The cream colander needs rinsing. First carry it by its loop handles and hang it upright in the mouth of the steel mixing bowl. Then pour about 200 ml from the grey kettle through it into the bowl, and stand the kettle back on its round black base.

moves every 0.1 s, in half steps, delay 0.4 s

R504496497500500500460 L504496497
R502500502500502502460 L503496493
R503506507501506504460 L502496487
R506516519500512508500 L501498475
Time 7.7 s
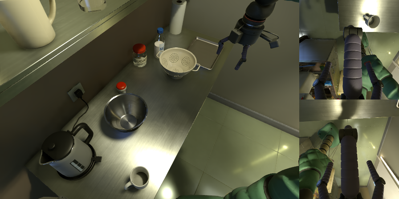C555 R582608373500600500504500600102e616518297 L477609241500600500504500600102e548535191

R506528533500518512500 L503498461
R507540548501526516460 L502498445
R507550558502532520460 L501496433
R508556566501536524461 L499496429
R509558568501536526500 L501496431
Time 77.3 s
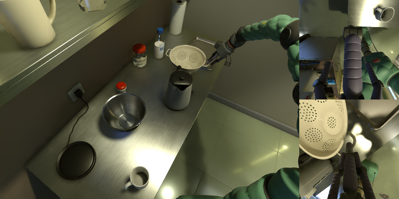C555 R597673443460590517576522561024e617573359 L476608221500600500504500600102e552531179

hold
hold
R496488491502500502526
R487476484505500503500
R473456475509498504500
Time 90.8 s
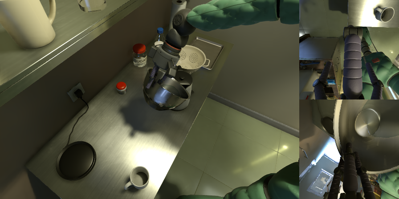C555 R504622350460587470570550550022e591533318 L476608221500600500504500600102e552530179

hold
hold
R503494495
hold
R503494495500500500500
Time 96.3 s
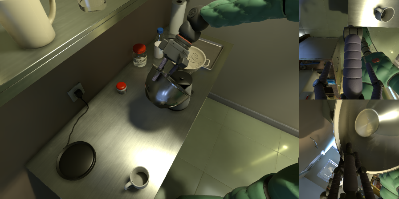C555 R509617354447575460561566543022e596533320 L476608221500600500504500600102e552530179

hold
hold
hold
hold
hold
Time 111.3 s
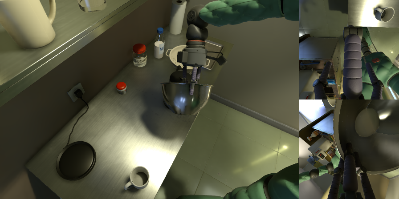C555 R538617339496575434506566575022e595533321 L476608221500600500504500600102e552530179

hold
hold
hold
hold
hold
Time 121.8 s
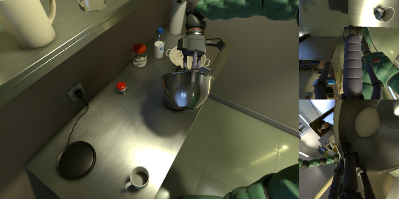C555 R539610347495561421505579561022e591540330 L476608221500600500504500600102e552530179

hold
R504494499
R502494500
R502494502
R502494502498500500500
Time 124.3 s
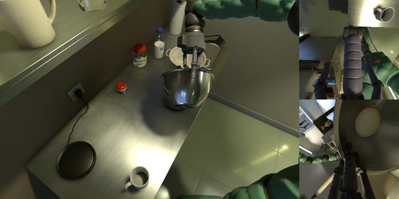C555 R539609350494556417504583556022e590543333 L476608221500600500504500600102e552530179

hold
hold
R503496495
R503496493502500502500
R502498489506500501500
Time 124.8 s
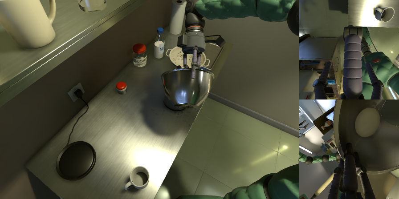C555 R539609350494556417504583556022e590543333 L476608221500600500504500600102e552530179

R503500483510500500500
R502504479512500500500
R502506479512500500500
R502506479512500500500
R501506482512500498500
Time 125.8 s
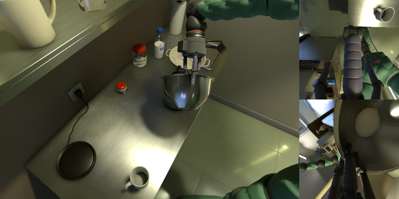C555 R539612345495565424505576565022e592538328 L476608221500600500504500600102e552530179

hold
hold
hold
hold
hold
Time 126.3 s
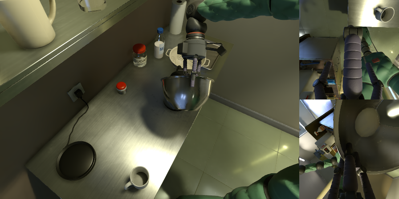C555 R538613344495567426505575566022e593537326 L476608221500600500504500600102e552530179

hold
hold
hold
hold
hold
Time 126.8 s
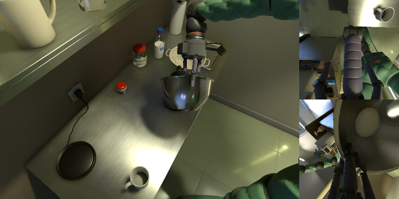C555 R538612344495567426505575566022e593537326 L476608221500600500504500600102e552530179

hold
hold
hold
hold
hold
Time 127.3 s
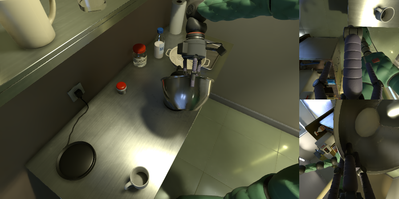C555 R538612344495567426505575566022e593537326 L476608221500600500504500600102e552530179

hold
hold
hold
hold
hold
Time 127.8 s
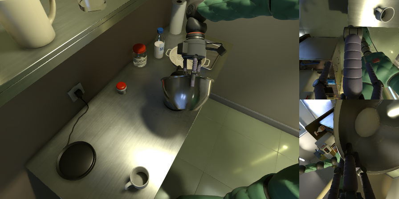C555 R538612344495567426505575566022e593537326 L476608221500600500504500600102e552530179

hold
hold
hold
hold
hold
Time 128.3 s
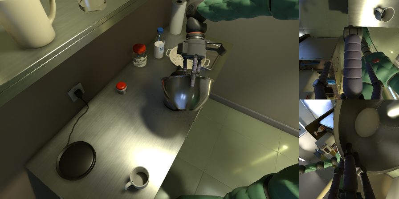C555 R538612344495567426505575566022e593537326 L476608221500600500504500600102e552530179

hold
hold
hold
hold
hold
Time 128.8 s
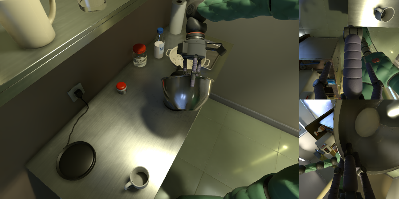C555 R538612344495567426505575566022e593537326 L476608221500600500504500600102e552530179

hold
hold
hold
hold
hold
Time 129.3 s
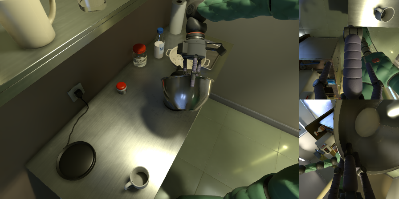C555 R538612344495567426505575566022e593537326 L476608221500600500504500600102e552530179

hold
hold
hold
hold
hold
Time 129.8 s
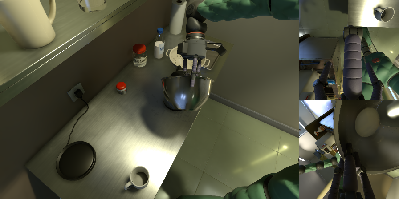C555 R538612344495567426505575566022e593537326 L476608221500600500504500600102e552530179

hold
hold
hold
hold
hold
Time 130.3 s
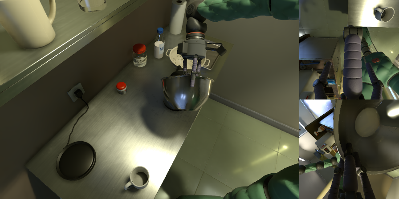C555 R538612344495567426505575566022e593537326 L476608221500600500504500600102e552530179

hold
hold
hold
hold
hold
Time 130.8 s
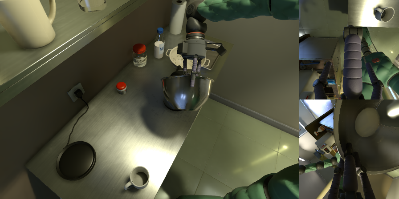C555 R538612344495567426505575566022e593537326 L476608221500600500504500600102e552530179

hold
hold
hold
hold
hold
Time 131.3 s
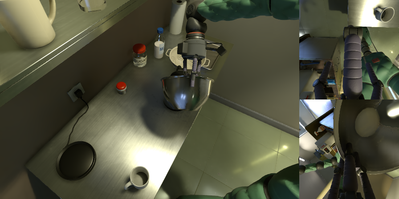C555 R538612344495567426505575566022e593537326 L476608221500600500504500600102e552530179

hold
hold
hold
hold
hold
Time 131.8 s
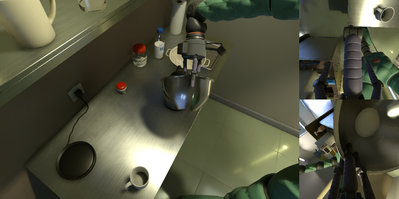C555 R538612344495567426505575566022e593537326 L476608221500600500504500600102e552530179

hold
hold
hold
hold
hold
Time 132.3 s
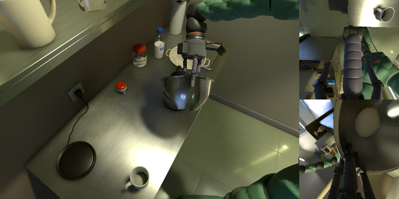C555 R538612344495567426505575566022e593537326 L476608221500600500504500600102e552530179

hold
hold
hold
hold
hold
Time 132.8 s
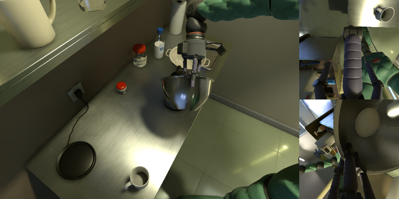C555 R538612344495567426505575566022e593537326 L476608221500600500504500600102e552530179

hold
hold
hold
hold
hold
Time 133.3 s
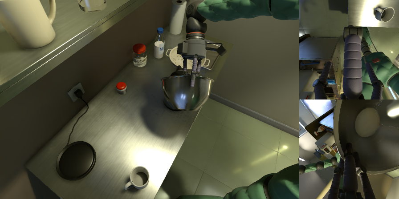C555 R538612344495567426505575566022e593537326 L476608221500600500504500600102e552530179

hold
hold
hold
hold
hold
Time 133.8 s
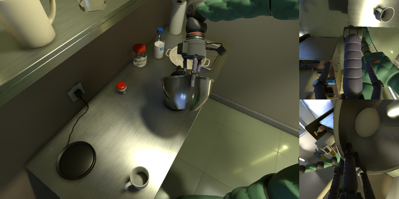C555 R538612344495567426505575566022e593537326 L476608221500600500504500600102e552530179

hold
hold
hold
hold
hold
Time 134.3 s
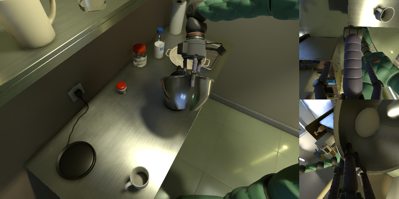C555 R538612344495567426505575566022e593537326 L476608221500600500504500600102e552530179

hold
hold
hold
hold
hold
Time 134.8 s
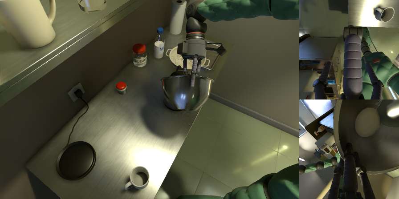C555 R538612344495567426505575566022e593537326 L476608221500600500504500600102e552530179

hold
R503496495504500501500
R500496492506500501500
R499498484512500500500
R496500476516500499500
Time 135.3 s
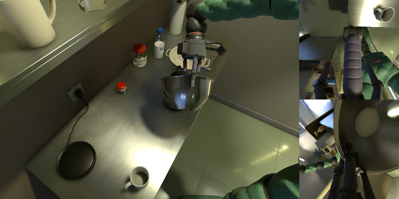C555 R538612344495567426505575566022e593537326 L476608221500600500504500600102e552530179

R490504469522500498500
R481506467526502497500
R471512465530502498500
R461518467532504498500
R453524466532506498500
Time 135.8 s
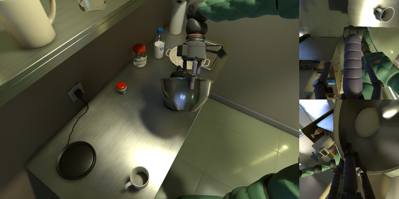C555 R538613342495572431505569572022e594535324 L476608221500600500504500600102e552530179

R445528470532506498500
R439530471532508498500
R434536474532508496500
R429540479530508496500
R423546482528508497500
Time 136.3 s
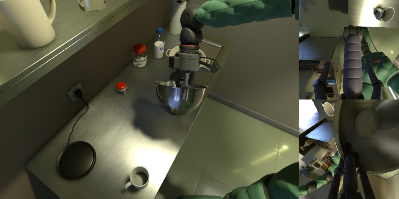C555 R529618335496586449509551586022e596530316 L476608221500600500504500600102e552530179

R418552487526508497500
R415554490526508497500
R413558492526508497500
R411558492526508497500
R411560494526508497500
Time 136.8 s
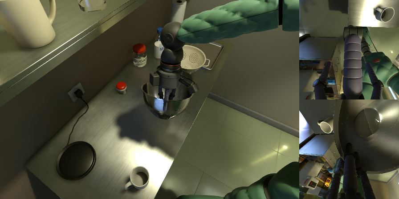C555 R515627331497595468515532594022e589532314 L476608221500600500504500600102e552530179

R411562494526508497500
R414564496526508497500
R416566500524506497500
R419566503524506496500
R422568505524506496500
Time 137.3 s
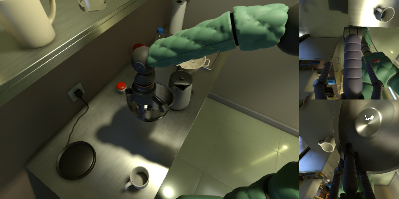C555 R494642329499599488522512597022e572540314 L476608221500600500504500600102e552530179

R427572504524506496500
R434572504522506496500
R446572504518504497500
R460568504516504497500
R478564502
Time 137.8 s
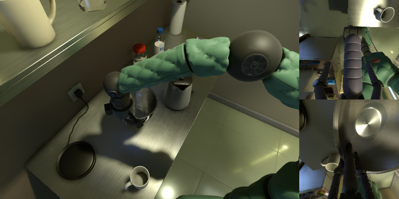C555 R475658330503600505527494596022e553555312 L476608221500600500504500600102e552530179

R488554502
R498544502504500499500
R502534500
R502524500
R502514498
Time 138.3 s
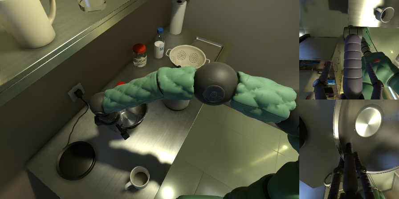C555 R464674330505599515530484594022e539572308 L476608221500600500504500600102e552530179

R502506500
R504500499504500499500
hold
R504496497
hold
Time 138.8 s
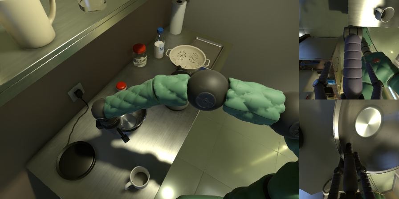C555 R464682331505599516530484594022e537578308 L476608221500600500504500600102e552530179

hold
R504498497500500500528
R504500497
hold
hold
